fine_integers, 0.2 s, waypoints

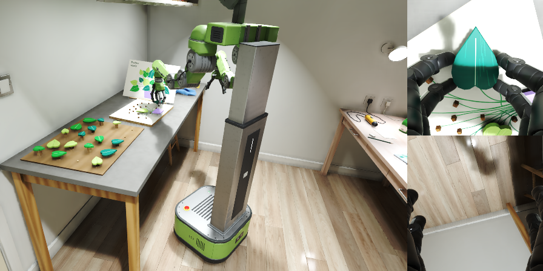R 410 -431 134, 0 1 -100, 97 24 0, 126, tips 18 -74 147, 18 74 147, -18 74 147, -18 -74 147. L 626 -29 57, 0 0 -100, -99 11 0, 46, tips 19 31 146, 18 -31 146, -18 -30 146, -18 31 146. Base. Camera -693 1171 714, 53 -72 -45, -77 -63 10
40961,-43076,13429,-19396,-24669,-77,12610,1842,-7384,14667,1842,7366,14673,-1842,7366,14673,-1842,-7365,14673,62601,-2922,5735,-20965,23359,-2,4582,1853,3113,14649,1842,-3069,14599,-1842,-3045,14642,-1842,3078,14642,0,0,0

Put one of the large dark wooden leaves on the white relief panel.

40969,-43072,13431,-19340,-24710,14,12610,1842,-7381,14668,1842,7362,14674,-1842,7362,14675,-1842,-7362,14675,62680,-2790,4734,-21017,23315,-28,3145,1851,2919,14621,1842,-2725,14533,-1842,-2630,14583,-1842,2612,14558,31,-3,-2
